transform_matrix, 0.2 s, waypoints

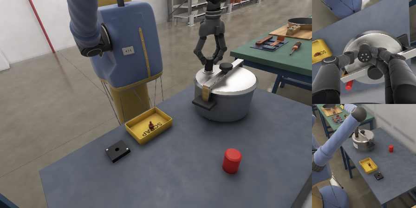R 570 175 989, 0 0 -100, 30 95 0, 25, tips 0 -25 175, 15 23 177, -15 23 177. Base. Camera 1106 -405 1322, -72 37 -59, 52 85 -10
matrix: -0.953 0.302 -0.001 0.570 0.302 0.953 -0.004 0.175 -0.001 -0.004 -1.000 0.989; gripper: 0.025; thumb: 0.000 -0.025 0.175; index: 0.015 0.023 0.177; middle: -0.015 0.023 0.177
base: 0.000 0.000 0.000

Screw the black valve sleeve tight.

matrix: -0.898 0.440 -0.002 0.570 0.440 0.898 -0.002 0.176 0.001 -0.003 -1.000 0.989; gripper: 0.010; thumb: 0.000 0.011 0.158; index: 0.015 -0.003 0.166; middle: -0.015 -0.004 0.166
